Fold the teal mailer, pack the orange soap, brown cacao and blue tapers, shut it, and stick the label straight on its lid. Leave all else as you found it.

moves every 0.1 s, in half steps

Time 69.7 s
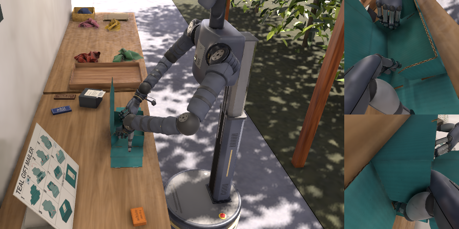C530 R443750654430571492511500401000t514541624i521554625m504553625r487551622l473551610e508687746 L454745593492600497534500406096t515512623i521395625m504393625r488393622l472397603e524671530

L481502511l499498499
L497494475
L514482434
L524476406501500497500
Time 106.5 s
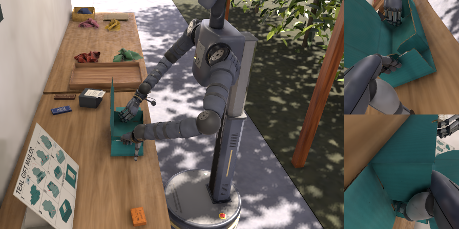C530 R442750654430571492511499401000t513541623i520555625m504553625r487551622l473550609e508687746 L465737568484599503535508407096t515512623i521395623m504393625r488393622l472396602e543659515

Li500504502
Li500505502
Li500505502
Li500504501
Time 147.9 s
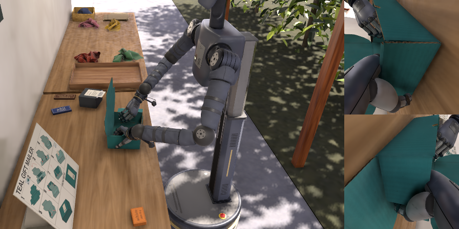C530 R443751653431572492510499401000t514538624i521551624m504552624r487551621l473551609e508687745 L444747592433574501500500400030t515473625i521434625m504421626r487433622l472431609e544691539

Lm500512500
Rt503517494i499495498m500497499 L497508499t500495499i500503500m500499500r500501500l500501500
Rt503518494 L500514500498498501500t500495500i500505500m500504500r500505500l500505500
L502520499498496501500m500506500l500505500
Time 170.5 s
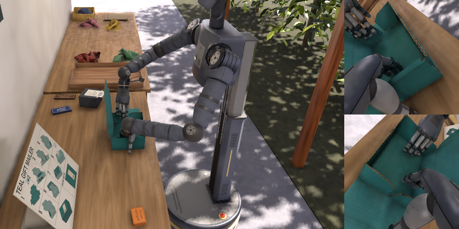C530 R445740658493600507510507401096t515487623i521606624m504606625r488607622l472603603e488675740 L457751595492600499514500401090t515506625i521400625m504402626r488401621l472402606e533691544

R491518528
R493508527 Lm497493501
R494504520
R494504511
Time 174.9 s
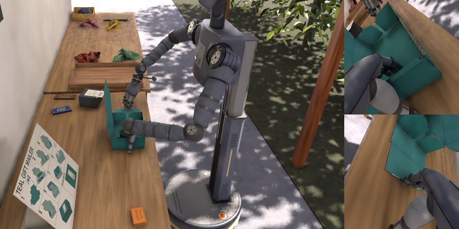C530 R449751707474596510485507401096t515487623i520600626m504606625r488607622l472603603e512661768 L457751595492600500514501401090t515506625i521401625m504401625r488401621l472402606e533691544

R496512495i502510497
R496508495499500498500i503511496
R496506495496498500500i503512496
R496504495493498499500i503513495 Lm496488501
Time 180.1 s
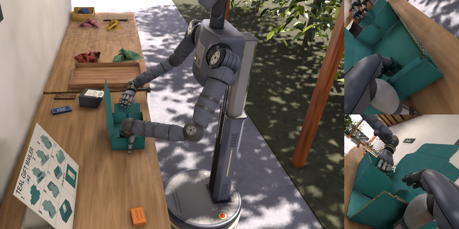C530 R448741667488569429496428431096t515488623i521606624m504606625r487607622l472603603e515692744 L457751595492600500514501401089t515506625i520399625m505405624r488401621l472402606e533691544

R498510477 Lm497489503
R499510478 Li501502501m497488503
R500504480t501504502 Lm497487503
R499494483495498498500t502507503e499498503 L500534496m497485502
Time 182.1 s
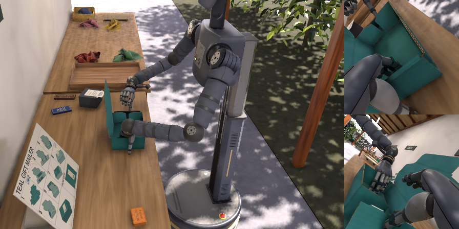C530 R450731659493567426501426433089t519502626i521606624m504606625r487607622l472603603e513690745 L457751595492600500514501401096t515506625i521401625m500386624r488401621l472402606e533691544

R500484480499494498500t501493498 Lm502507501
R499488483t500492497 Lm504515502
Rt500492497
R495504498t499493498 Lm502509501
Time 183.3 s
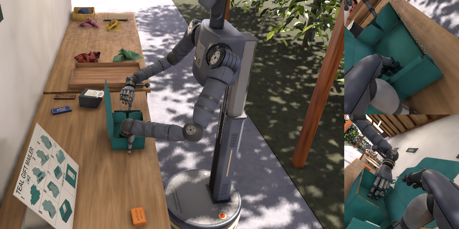C530 R450728656495567426502426433096t514487622i521606624m504606625r487607622l472603603e512689745 L457751595493600501514502401089t515506625i521402626m504402625r488401621l472402606e533691544

R495506498t499501500
Li499497500
Rt500502500
Lm500503501
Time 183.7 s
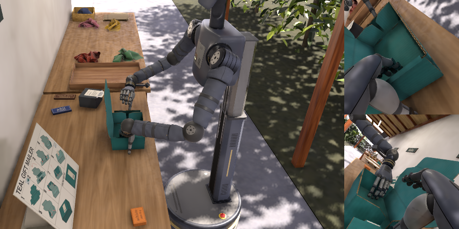C530 R451728656495567426502426433096t514487622i521606624m504606625r487607622l472603603e512689745 L457751595493600501514502401089t515506625i521402626m504401625r488401621l472402606e533691544

Rt500503501 Li499497499
Rt500503501
Rt500504501
Rt501505501 Li499496499
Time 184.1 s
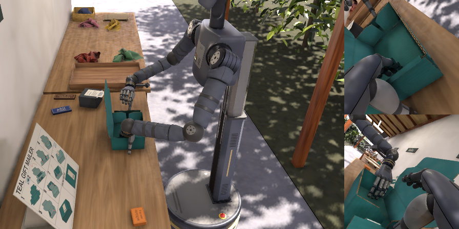C530 R450728656495567426502426433096t515490623i521606624m504606625r487607622l472603603e512689745 L457751595492600500514502401090t515506625i521402626m504401625r488401621l472402606e533691544

Lm500503502
Li499496498
hold
Lm500501503
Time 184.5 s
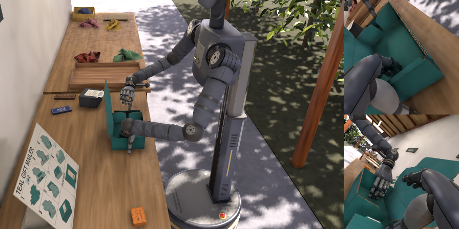C530 R450728656495567426502426433096t515493623i521606624m504606625r487607622l472603603e512689745 L457751595492600500514501401090t515506625i520399625m505403624r488401621l472402606e533691545

Rt500500499 Li500500499
Li501502501m499499503
Rt501500500 Li501502501
Rt501501501 Lm499498503
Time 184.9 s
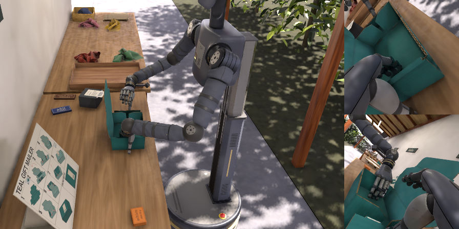C530 R450728656495567426502426433096t515492623i521606624m504606625r487607622l472603603e512689745 L457751595492600500514501401090t515506625i521399625m505403624r488401621l472402606e533691544

Li500502501
Lm499497504
hold
Li500502500m499496503
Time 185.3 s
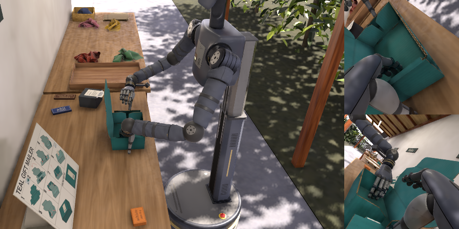C530 R450728656495567426502426433096t515492623i521606624m504606625r487607622l472603603e512689745 L457751595492600500514501401089t515506625i521400626m505403625r488401621l472402606e533691544

Lm498496503
hold
Li500499500m498495502
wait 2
R495506502502500499500i500499500m500499500r500499500l500499501 Lm498495502
R489512520511496500500t500510502i500495501m500495500r500495500l500496502 Lm498494502
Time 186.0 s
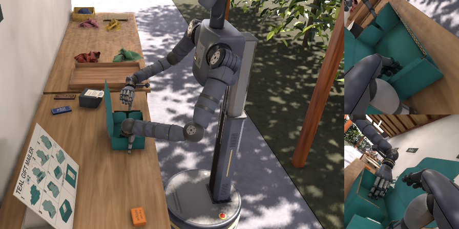C530 R450728656495567426502426433096t515492623i521606624m504606625r487607622l472603603e512689745 L457751595491600500514502401090t515506625i521400625m504402625r488401621l472402606e533691544

R486518537522494499500t500509501i500495501
R485524544530492499500i500498500m500495500r500496500l500499501
R485526544536492501500t499503500m500495500r500496500
R485528540538494501500t499499500i500503498m500495500r500496500l500499501e472458526
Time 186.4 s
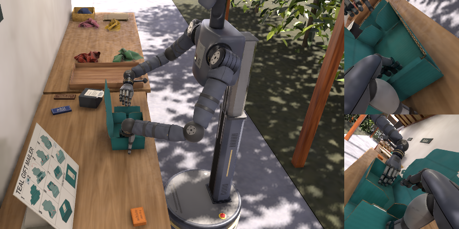C530 R449732666498581442507442419081t515501625i521595627m504599625r488600622l472600605e507683750 L457751595491600500514502401090t515506625i521400625m504402625r488401621l472402606e533691544

R487528534538494501500m500495500r500496500l500496502e471460519 Lm498493502
R487528525536492501500t500499500m500495500r500496500l500496502e472468510
R490530516537492503500t500499500i501509498m500495500r500496500e473474503
R493528508535494504500m500495500r500496500l500496502e474478501
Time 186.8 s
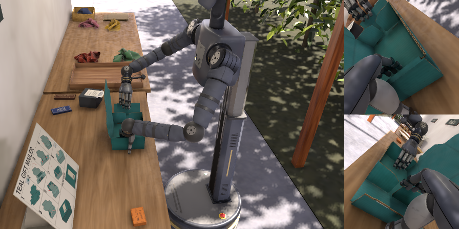C530 R447738672499594466512467406080t515500625i521597627m504593625r488595622l472596607e501676753 L457751595491600500514502401090t515506625i521400625m504401625r488401621l472402606e533691544

R495526502532496503500m500495500r500496500l500496502
R495522498529500502500m500495500r500496500l500496502 Lm498493501
R494518496526502504500t500499500i500502499m500495500r500496500l500495501 Lm499492501
R496512495514500502500m500495500r500495500l500495501
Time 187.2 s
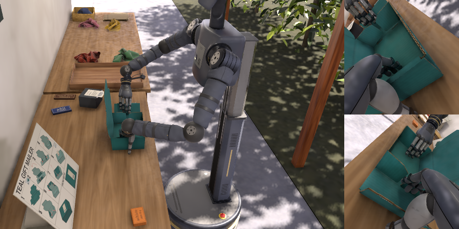C530 R447742673496599488514489402080t515499625i521601626m504586625r488590622l472590609e497673752 L457751595492600500514501401090t515506625i521400625m504401625r488401621l472402606e533691544

R497506497504500500500m500495500r500495500l500494500
Rm500495500r500495500l500495500
Rm500495500r500495500l500495500 Li500501500m498493502
Rm500495500r500495500l500495500
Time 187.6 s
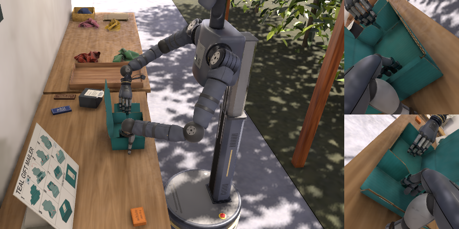C530 R447742673496599490514491401077t515498625i521599626m504581625r488584622l472583609e496672751 L457751595492600500514501401091t515506625i521400625m504401625r488401621l472402606e533691544

Rm500495500r500495500l500495500
Rm500495500r500495500l500495500 Lm498492502
Rm500495500r500495500l500495500 Li501501500
Rt500499500m500495500r500495500l500495500
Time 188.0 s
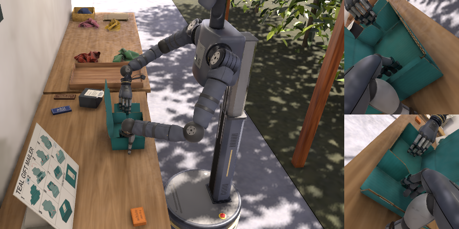C530 R447742673496599490514491401073t515498625i521599626m504573625r488577622l472576609e496672751 L457751595492600500514502401090t515506625i521401625m504401625r488401621l472402606e533691544

Rm500495500r500495500l500495500
Rm500495500r500495500l500495500
Rm500495500r500495500l500495500 Li499500500
Rm500495500r500495500l500495500
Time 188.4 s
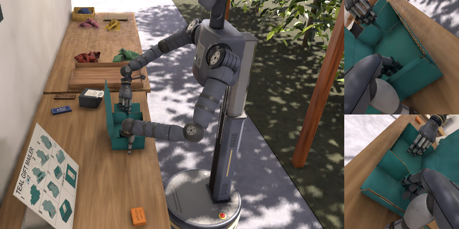C530 R447742673496599490514491401071t515497625i521599626m505568625r488571622l472570609e496672751 L457751595492600500514502401090t515506625i522401625m504401625r488401621l472402606e533691544

Rm499495500r500495500l500495500
Rm499495500r500495500l500495500
Rm500495500r500495500l500495500
Rm500495500r500495500l500495500 Lm498491502
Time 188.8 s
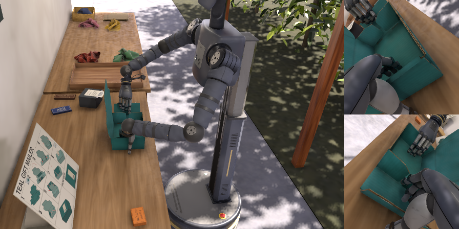C530 R447742673496599490514491401068t515497625i521599626m504561625r488564622l472563609e496672751 L457751595491600500514502401090t515506625i521401625m504401625r488401621l472402606e533691544

Rm500495500r500495500l500495500
Rm500495500r500494500l500495500
Rm500495500r500494500l500495500
Rt500499500m500495500r500494500l500495500 Lm498491501
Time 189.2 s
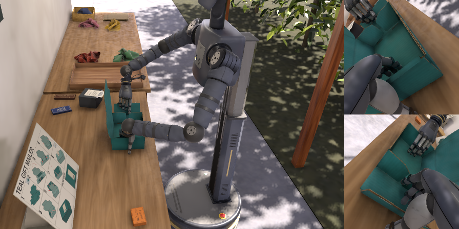C530 R447742673496599490514491401065t515497625i521599626m504555625r488558622l472557609e496672751 L457751595491600500514502401090t515506625i521401625m504401626r488401621l472402606e533691544

Rt500507501i500501500m500499499r500517500l500516500
Rt500503500i500502499m500498500r499508500l499512501
Rt500503499i500500499r500493499l501495499
Rt500501499i500498499r500493499l501492499
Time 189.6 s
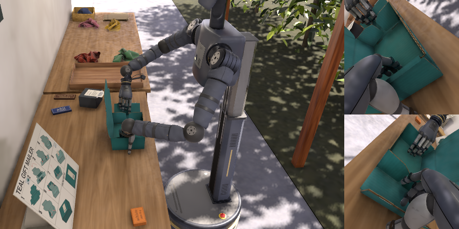C530 R447742673496599490514491401059t515501625i521600626m504551625r487562622l471564610e496672751 L457751595491600500514502401090t515506625i521401625m504400625r488401621l472402606e533691544

Rt500504500i500496500r501493499l501492499
Rt500506500i500495500r500495500l501495500
Rt500507500i500495500r500495500
Rt500507500i500496500r500496500l500497500
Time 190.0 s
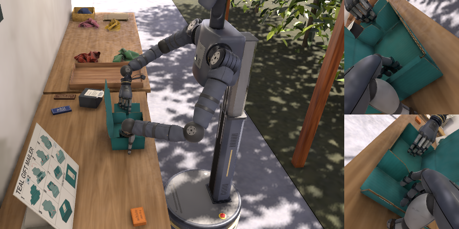C530 R447742673496599490514491401050t515507624i521593626m504551626r487553622l473554609e496672751 L457751595491600500514502401090t515506625i521401625m504400625r488401621l472402606e533691544

Rt500509500i500496500 Lm497492501
Rt500509500i500495500
Rt500509500
Rt500508500i500495500
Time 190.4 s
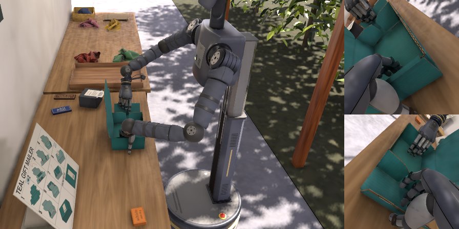C530 R447742673496599490514491401037t515517624i521588625m504551626r488551622l472553609e496672751 L457751595492600500514502401090t515506625i521401625m504400625r488401621l472402606e533691544

Rt500508500i500495500
Rt500507500i500495500
Rt500502500i500495500
Ri500495500 Lm498492501
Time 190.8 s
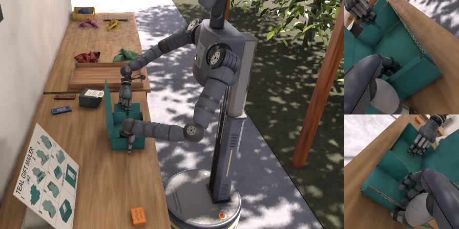C530 R447742673496599490514491401027t515525625i521583625m504551626r488551622l472553609e496672751 L457751595492600500514502401090t515506625i521401625m504400625r488401621l472402606e533691544

Ri500495500
Ri500495500
Ri500495500
Ri500495500 Li501500500
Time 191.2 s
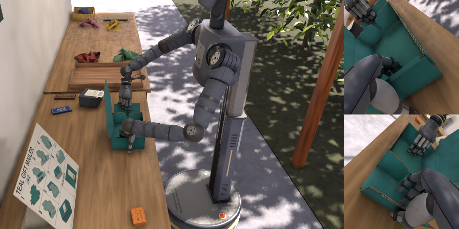C530 R447742673496599490514491401024t515524624i521575625m504551626r488551622l472553609e496672751 L457751595492600500514502401090t515506625i521401625m504400625r488401621l472402606e533691544

Ri500495500
Ri500495500
Ri500495500
Ri500495500 Li500500501
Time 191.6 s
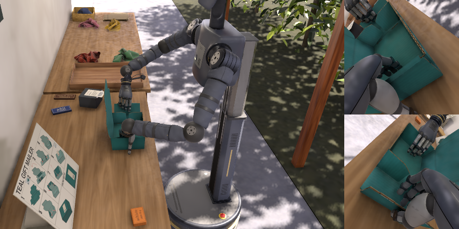C530 R447742673496599490514491401021t515524624i521569626m504551626r488551622l472553609e496672751 L457751595492600500514502401090t515506625i521401625m504400625r488401621l472402606e533691544

Ri500495500
Ri500494500
Ri500494500
Ri500494500
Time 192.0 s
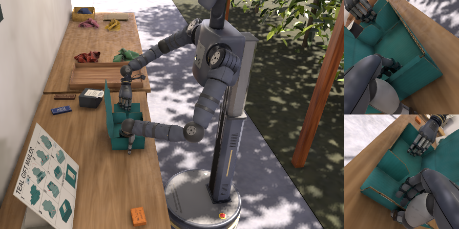C530 R447742673496599490514491401017t515524624i521562626m504551626r488551622l472553609e496672751 L457751595492600500514502401090t515506625i521401626m504400625r488401621l472402606e533691544

Ri500494500
Ri500494500 Li501499499
Ri500494500
Rt500505500i500495500m500499500 Lm498493502
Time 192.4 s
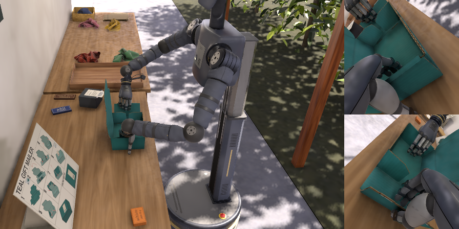C530 R447742673496599490514491401014t515524624i521555626m504551626r488551622l472553609e496672751 L457751595492600500514502401091t515506625i521401626m504400625r488401621l472402606e533691544

Rt501517496i500494497m500496498
Rt502528492i499489495m501493497r500496500l500496500
Rt503530488i499488493m501492496
Rt503523491m501492496 Li499500500
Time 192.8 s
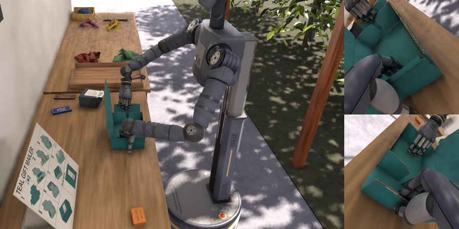C530 R447742673496599490514491401000t515536623i521549624m504549625r487549622l472550610e496672751 L457751595492600500514501401090t515506625i522400625m504401625r488401621l472402606e533691544

Rt503524490i499488494m501489495r501495497
Ri499488495r501494497l501498499
R495506502m501490495r501495498
R496506506502500499500i497490495r501496498
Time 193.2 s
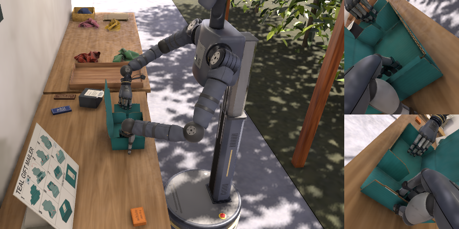C530 R447742673496599490514491401000t516535623i524547624m502547625r487548622l472548609e496672751 L457751595492600500514502401090t515506625i521400625m504401625r488401621l472402606e533691544

hold
hold
hold
hold
hold
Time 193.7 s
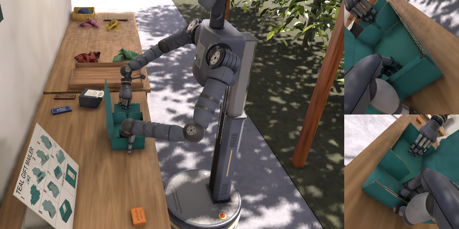C530 R447742674496600491514492401000t515535623i521548623m502547625r487548621l473548609e496672752 L457751595492600500514502401090t515506625i521400625m504401625r488401621l472402606e533691544

R495496498506500499500
R495488494512500501500
R496480486514502502500 Lm498491501
R497472479519502503500m503490494r501498499
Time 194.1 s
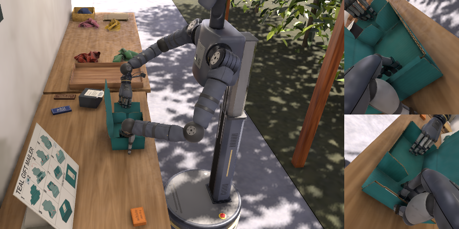C530 R447738672495600500514501401000t515535623i521548623m502548625r487548621l473548609e494670751 L457751595492600500514502401091t515506625i521400625m504401625r488401621l472402606e533691544

R498468472521502502500
R500466465521502502500
R501468458523502503500 Li500501500
R503474453528502503500
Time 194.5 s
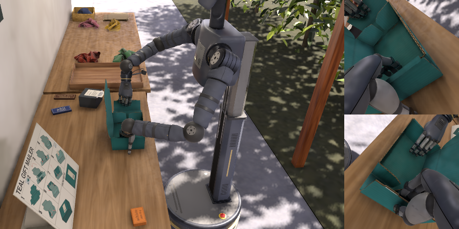C530 R448730665493598517513518403000t515535623i521548623m503548625r488548622l473548609e488668747 L457751595492600500514501401090t515506625i521401625m504400625r488401621l472402606e533691544

R503478448528502503500
R502484446528502503500e454494437
R503490444526502504500e455494430 Lm498492502
R503496444526504504500e460496426
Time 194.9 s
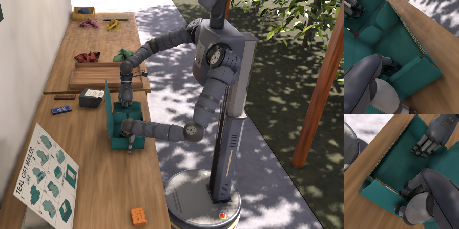C530 R450726654490592537512538408000t515535623i521547623m503548625r488549622l473549609e478667733 L457751595492600500514501401090t515506625i521401625m504401625r488401621l472402606e533691544

R503500448523504503500
R502504455519502503500
R500508467512502501500
R500510476504502500500 L502534499
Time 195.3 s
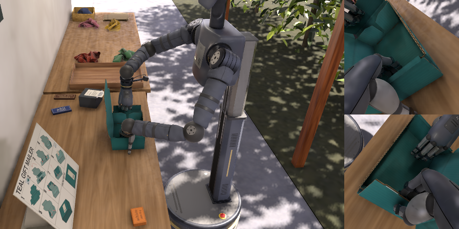C530 R451726646489587549510550414000t515535623i521547623m503547625r488549622l473550609e472667720 L457751595492600500514502401090t515506625i521401625m504401625r488401621l472402606e533691544

R497508488i499491496m502489493l501497499
R496506495500500500500
hold
Lm498491501
Rt503519494i500494497m500492496r500498499l500497499
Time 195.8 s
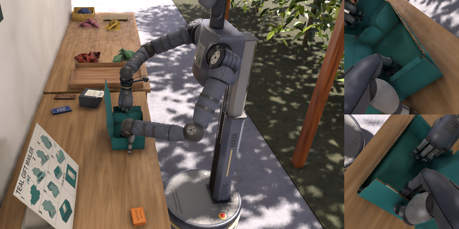C530 R451726646488586549510551414000t515535623i520547624m505547625r488549622l473550610e472667717 L457751595492600500514502401090t515506625i521401625m504401625r488401621l472402606e533691544

R497504497t501507498i500498499m500497499r500499500l500499500
R497498497t500499500i500501500m500501500r500501500l500501500
R496490495496502500500t500498499i500502500m501502499r500502500l500502500
R496484491490502498500t500498500i500503500m500504500r500504500l500504500
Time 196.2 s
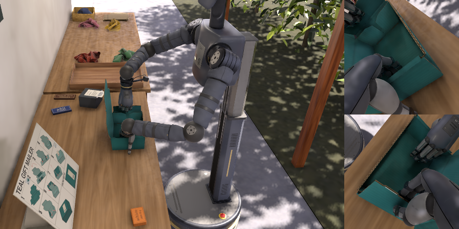C530 R451725645489586549510550414001t514533624i521549624m504549626r488550622l473551610e472667718 L457751595492600500514502401090t515506625i521401625m504401625r488401621l472402606e533691544

R496478491483500497500t500497500i500505500m500504500r500505500l501503500
R495472494476498495500t501489500i500516501m500518500r501515500l500519500
R496468500470498496500t501481500i500520501m500521500r500523500l498523500
R494468507464498494500t500476501i500523502m500528500r500525500l499523500
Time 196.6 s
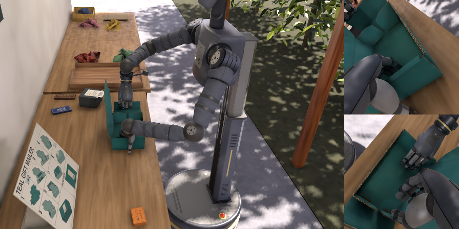C530 R451718643490594533512534407029t515521624i521564624m504565625r488566622l472569610e474666724 L457751595492600500514502401090t515506625i521401625m504400625r488401621l472402606e533691544

R492474521464498494500t500475501i500529501m500527500r500526500l499525497 Lm498492502
R487480534464500494500t500475499i500530500m500528500r500522501l499523495
R487490545464498492500i500524499m500522500r500522499l501517494
R488500551464498492500i500513498r500515499l501511495
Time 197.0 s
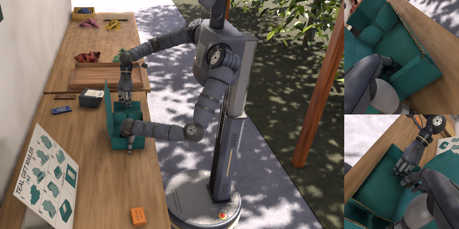C530 R451712648494600505514506401095t515490624i521600625m504600626r488597623l471598606e482667739 L457751595492600500514502401090t515506625i521401625m504401625r488401621l472402606e533691544

R487508554464498494500
R486512552464498494500
R487518550464498494500t500501500
R486522548464498494500
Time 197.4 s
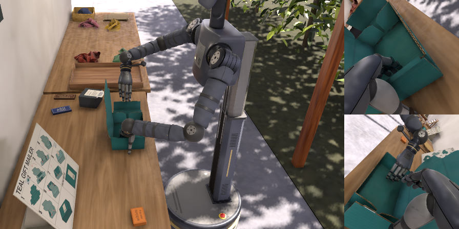C530 R449713657498598481515482403096t515488623i521605624m504605626r488606622l472603603e493668752 L457751595491600500514502401090t515506625i521401625m504401625r488401621l472402606e533691544

R487524543464498494500
R488524541464498494500
R490526535464498492500 Lm498491501
R491528533464498494500e524528496
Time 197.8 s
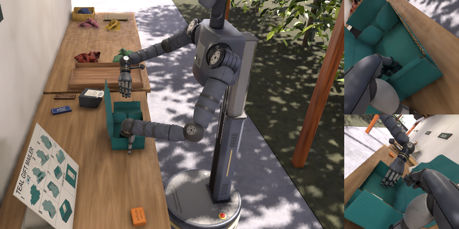C530 R448716667502588452515452413096t515489623i521605624m504605626r488606622l472603603e502674754 L457751595491600500514502401090t515506625i521401625m504401625r488401621l472402606e533691544

R491530528467498495500e517528490
R491528524469498494500e511530482
R492528517472498495500e507530477
R491528513477500497500
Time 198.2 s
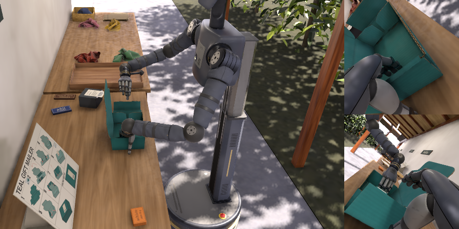C530 R447721671505573432514432428096t515489623i521605624m504605626r488606622l472603603e505680751 L457751595491600500514502401090t515506625i521401625m504400625r488401621l472402606e533691544

R494520507488500497500
R495510502
hold
hold
hold
